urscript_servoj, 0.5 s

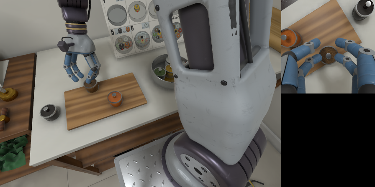R joints -21 25 110 22 65 -52, 689 234 101, -38 22 -90, 50 86 0, 28, tips 18 -22 147, 18 22 146, -18 21 146, -18 -22 147. Torso joints 332. Camera 303 163 472, 53 -21 -82, -37 -93 0
servoj([-0.3593, 0.4280, 1.9161, 0.3825, 1.1260, -0.9059])
rq_move(198)
set_thumb([0.018, -0.022, 0.147])
set_index([0.018, 0.022, 0.146])
set_middle([-0.018, 0.021, 0.146])
set_ring([-0.018, -0.022, 0.147])
set_torso([0.332])

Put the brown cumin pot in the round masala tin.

servoj([-0.3583, 0.4681, 1.9326, 0.3932, 1.0744, -0.9308])
rq_move(234)
set_thumb([0.018, -0.015, 0.144])
set_index([0.018, 0.014, 0.145])
set_middle([-0.018, 0.015, 0.144])
set_ring([-0.018, -0.014, 0.144])
